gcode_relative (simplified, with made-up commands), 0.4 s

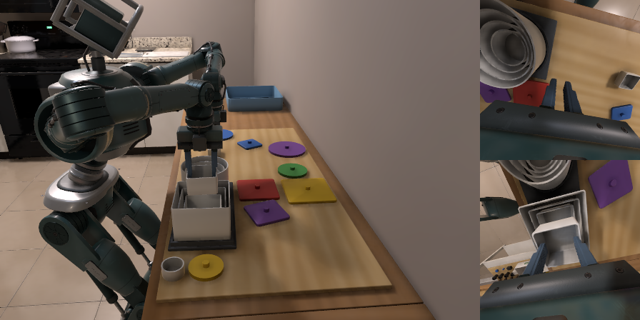R 367 -187 201, 0 -1 -100, 99 17 0, 52. L 338 124 157, 0 -1 -100, -18 98 -1, 15. Base. Camera 570 -1016 625, -11 90 -42, 99 12 0

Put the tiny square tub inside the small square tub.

T1 G91 G1 X-4.0 Y3.4 Z-2.7 A0.0 B0.2 C-0.6 S54.0
T2 G91 G1 X-12.9 Y91.9 Z-9.8 A-0.2 B0.2 C0.7 S15.1
